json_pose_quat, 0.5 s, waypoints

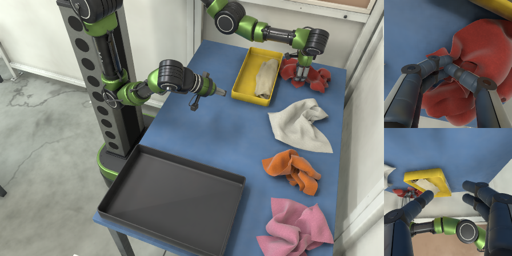R 430 -139 150, 7 70 -71, -100 7 -3, 45, tips 0 -32 146, 12 31 147, -12 31 147. L 714 205 25, 1 -2 -100, -28 96 -2, 0, tips 0 2 141, 12 -2 143, -12 -3 143. Base. Camera 665 -932 892, -24 61 -75, 93 37 0
{"right": {"position": [0.430, -0.139, 0.150], "rotation": [0.288, -0.633, 0.674, 0.250], "gripper": 0.045, "thumb": [0.000, -0.032, 0.146], "index": [0.012, 0.031, 0.147], "middle": [-0.012, 0.031, 0.147]}, "left": {"position": [0.714, 0.205, 0.025], "rotation": [0.002, -0.143, 0.990, -0.011], "gripper": 0.000, "thumb": [0.000, 0.002, 0.141], "index": [0.012, -0.002, 0.143], "middle": [-0.012, -0.003, 0.143]}, "base": [0.000, 0.000, 0.000]}

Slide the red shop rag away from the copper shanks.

{"right": {"thumb": [0.000, -0.031, 0.146], "middle": [-0.012, 0.030, 0.147]}, "left": {"position": [0.711, 0.208, 0.056], "rotation": [-0.001, -0.087, 0.996, -0.007], "thumb": [0.000, -0.001, 0.140], "index": [0.012, 0.002, 0.142], "middle": [-0.012, 0.001, 0.143]}}
